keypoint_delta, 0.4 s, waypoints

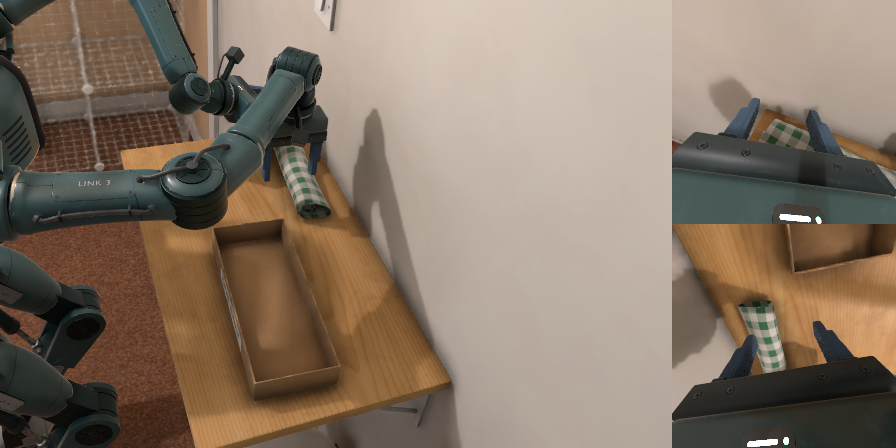R 1 779 986, 0 100 0, -93 0 -36, 78. L -31 776 1194, 77 36 53, 56 3 -83, 66. Base. Camera 879, 7 67 74, 99 -11 0

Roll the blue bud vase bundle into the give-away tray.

R493515547517483539517508543 L448473546482521530462520514
